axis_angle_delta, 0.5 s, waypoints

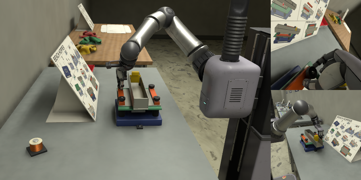R 434 -175 108, 0 0 -100, 18 -98 0, 20, tips 13 17 104, 13 62 105, 5 37 62, -8 34 55. Base. Camera 480 878 522, -10 -92 -38, -100 9 4

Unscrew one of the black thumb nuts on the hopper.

position: 0.0 0.0 0.0; gripper: 1.0; thumb: 0.1 1.0 -0.1; index: 0.1 -1.0 -0.1; middle: 0.0 0.0 0.1; ring: 0.1 0.0 0.0
base: 0.0 0.0 0.0
